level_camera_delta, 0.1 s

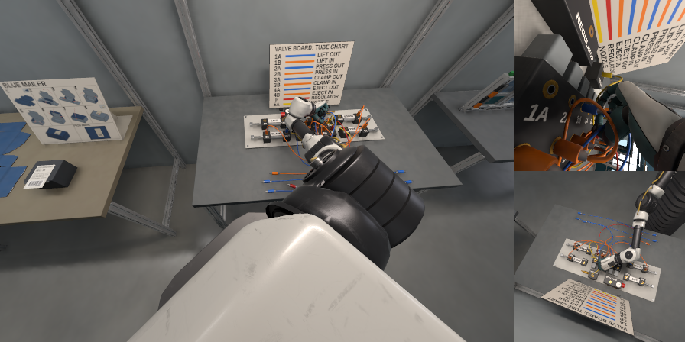R 343 631 659, 74 64 -20, 27 -1 96, 2, tips 16 34 106, 21 58 109, 7 45 63, -10 43 56, -22 42 50. Base. Head -45 60. Camera 695, 0 87 50, 100 0 0

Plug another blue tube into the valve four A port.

R500503498500500500498t502510495i500489494m500500500r500500500l500500500 B500500500
